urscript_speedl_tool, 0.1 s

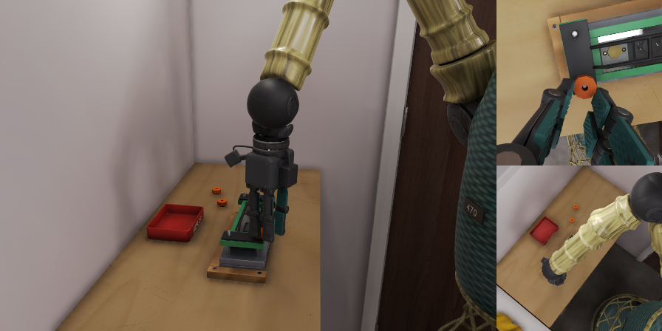R 39 378 722, -2 100 -1, 59 1 81, 24. Camera 1364, 0 34 94, 100 -1 0

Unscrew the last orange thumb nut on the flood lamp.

speedl(in_tool([0.001, 0.038, 0.000, 0.03, 0.01, -2.07]), a=5)
rq_move(206)
